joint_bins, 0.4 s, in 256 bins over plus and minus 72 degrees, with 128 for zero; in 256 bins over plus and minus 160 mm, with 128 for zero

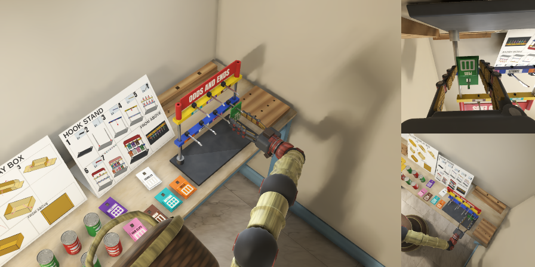R joints 56 35 57 41 105 75 -135, 687 -508 113, 98 22 0, -22 98 0, 61. Torso joints 59. Base. Camera -220 281 1481, 53 -35 -78, -54 -84 1

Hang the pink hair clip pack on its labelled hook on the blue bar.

133 110 137 142 120 127 126 117 128 128 128 128
